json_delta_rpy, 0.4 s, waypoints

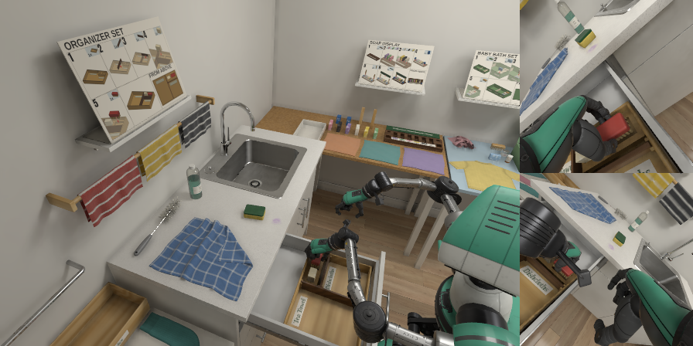R 505 -281 226, 0 1 -100, 98 19 0, 39, tips 15 9 116, 15 84 117, 6 43 74, -10 40 66, -22 39 59. L 586 -130 75, 0 0 -100, -100 -1 0, 32, tips 15 -23 124, 24 -70 125, 6 -70 125, -10 -43 56, -22 -41 51. Base. Camera 486 764 1164, 31 -74 -59, -92 -40 1

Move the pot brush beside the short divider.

{"right": {"position": {"x": -0.1, "y": 0.0, "z": 0.0}, "grip": 0.42, "thumb": {"thumb_x": 0.8, "thumb_y": -0.6, "thumb_z": 0.1}, "index": {"index_x": 0.3, "index_y": -0.8, "index_z": -0.4}, "middle": {"middle_x": 0.0, "middle_y": 0.3, "middle_z": -0.7}, "ring": {"ring_x": -0.1, "ring_y": -0.1, "ring_z": -0.6}, "little": {"little_x": 0.2, "little_y": 0.0, "little_z": 0.0}}, "left": {"position": {"x": -0.2, "y": -1.4, "z": -6.4}, "grip": 0.18, "thumb": {"thumb_x": 1.1, "thumb_y": -10.3, "thumb_z": -2.0}, "index": {"index_x": -0.5, "index_y": 4.5, "index_z": -0.8}, "middle": {"middle_x": -0.2, "middle_y": 4.8, "middle_z": -1.6}, "ring": {"ring_x": -0.2, "ring_y": -0.3, "ring_z": -0.1}, "little": {"little_x": 0.4, "little_y": 0.0, "little_z": -0.1}}, "base": {"forward": -0.1, "left": 0.0, "turn_left": 0.0}}
